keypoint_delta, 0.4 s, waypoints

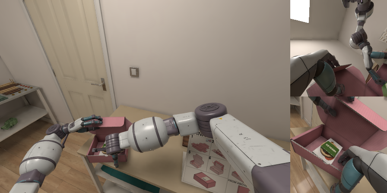R -171 713 433, -1 99 -16, -4 16 99, 83, tips 21 6 154, 30 110 154, 6 109 154. L -309 556 556, 85 36 39, -45 88 16, 61, tips 20 -20 153, 30 -101 154, 5 -102 155. Base. Camera 1543, 0 52 86, 100 0 0

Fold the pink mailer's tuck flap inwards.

R501514505502492484503504492t500500500i500506500m499503501 L459487483497493518503490500t498508500i501506499m501503500 B500500500
